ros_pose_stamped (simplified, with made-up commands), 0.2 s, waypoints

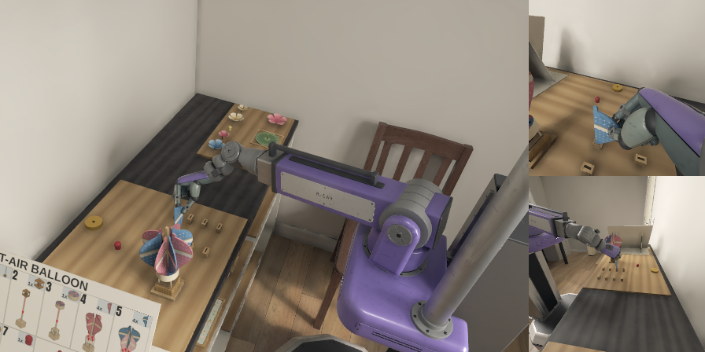R 647 -15 137, -1 53 -85, 100 1 -1, 0, tips 15 41 122, 24 55 121, 6 54 123, -8 28 68, -16 30 59. Base. Camera 228 800 1026, 17 -76 -63, -94 -32 13
pose: {position: {x: 0.6474, y: -0.0145, z: 0.1371}, orientation: {x: -0.677, y: -0.683, z: -0.191, w: 0.196}}
gripper: {position: 0.0000}
thumb: {thumb_x: 0.0148, thumb_y: 0.0409, thumb_z: 0.1221}
index: {index_x: 0.0237, index_y: 0.0547, index_z: 0.1211}
middle: {middle_x: 0.0059, middle_y: 0.0544, middle_z: 0.1233}
ring: {ring_x: -0.0078, ring_y: 0.0282, ring_z: 0.0683}
little: {little_x: -0.0163, little_y: 0.0301, little_z: 0.0592}
base: {forward: 0.0000, left: 0.0000, turn_left: 0.000}

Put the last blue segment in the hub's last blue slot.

pose: {position: {x: 0.6476, y: -0.0150, z: 0.1534}, orientation: {x: -0.677, y: -0.682, z: -0.190, w: 0.200}}
thumb: {thumb_x: 0.0161, thumb_y: 0.0534, thumb_z: 0.1173}
index: {index_x: 0.0230, index_y: 0.0510, index_z: 0.1202}
middle: {middle_x: 0.0055, middle_y: 0.0476, middle_z: 0.1202}
ring: {ring_x: -0.0079, ring_y: 0.0275, ring_z: 0.0652}
little: {little_x: -0.0162, little_y: 0.0301, little_z: 0.0579}
base: {forward: 0.0000, left: 0.0006, turn_left: 0.000}
